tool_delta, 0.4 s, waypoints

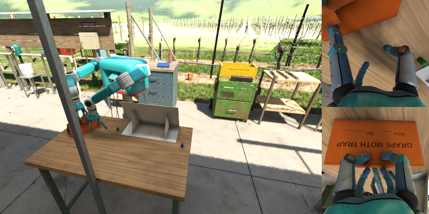R -611 657 1043, 16 98 -15, 99 -15 7, 39, tips 0 -26 123, 27 0 123, 0 27 123, -27 0 123. L -499 699 988, -7 100 2, 27 0 96, 50, tips 0 32 123, 89 0 115, 0 -31 123, -96 0 109. Base. Camera 762, 0 48 88, 100 1 0

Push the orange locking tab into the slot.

R502499507503503500501t500500500i496500499m500500500r500500500 L512505504500507502500t500500500i513500487m500501500r500500500 B500500500
